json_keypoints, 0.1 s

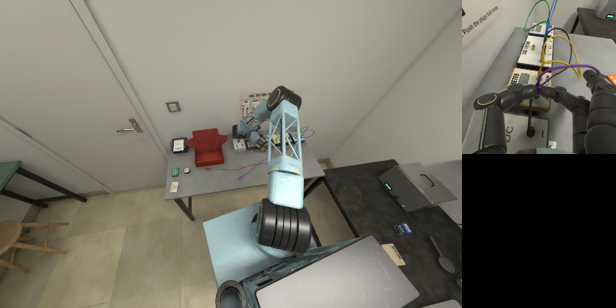R 718 -363 78, -7 -83 -55, -100 7 2, 4, tips 0 -16 159, 30 93 177, 0 11 161, -30 93 177. Camera 10 178 1025, 56 -20 -80, -34 -94 0
{"arm": {"points": [726.4, -262.6, 143.7, 730.0, -363.6, 78.0, 706.5, -361.9, 78.3], "thumb": [0.0, -16.1, 159.1], "index": [30.3, 92.8, 176.8], "middle": [0.0, 10.7, 161.2], "ring": [-30.3, 92.9, 176.8]}}

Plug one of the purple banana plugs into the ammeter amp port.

{"arm": {"points": [733.0, -265.0, 142.6, 734.9, -365.9, 76.8, 715.0, -364.4, 77.1], "thumb": [0.0, -6.2, 153.1], "index": [30.3, 93.2, 176.6], "middle": [0.0, -4.3, 152.0], "ring": [-30.3, 93.3, 176.6]}}
